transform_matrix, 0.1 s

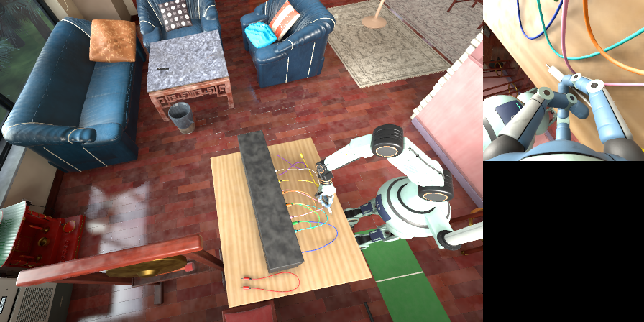R 378 -34 19, -11 59 -80, 14 -78 -60, 12, tips 0 28 100, 7 3 145, -6 3 145. Base. Camera 785 353 1254, 5 -51 -86, -99 6 -9
matrix: 0.984 0.144 -0.110 0.378 0.181 -0.785 0.593 -0.034 -0.001 -0.603 -0.798 0.019; gripper: 0.012; thumb: 0.000 0.028 0.100; index: 0.007 0.003 0.145; middle: -0.006 0.003 0.145
base: 0.000 0.000 0.000

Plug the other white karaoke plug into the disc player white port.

matrix: 0.984 0.144 -0.110 0.378 0.181 -0.785 0.593 -0.034 -0.001 -0.603 -0.798 0.028; gripper: 0.017; index: -0.011 0.002 0.135; middle: 0.010 0.000 0.136
